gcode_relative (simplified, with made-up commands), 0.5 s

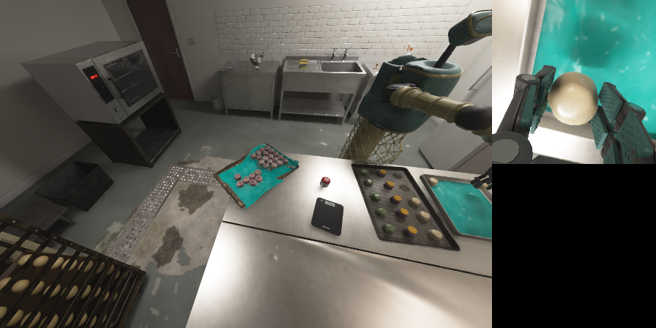R 689 92 886, 1 0 -100, -36 -93 0, 53. Base. Camera 1096 -1447 1826, -68 6 -73, 14 99 -5

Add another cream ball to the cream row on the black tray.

G91 G1 X-28.9 Y-115.6 Z11.3 A0.0 B0.0 C0.0 S49.4
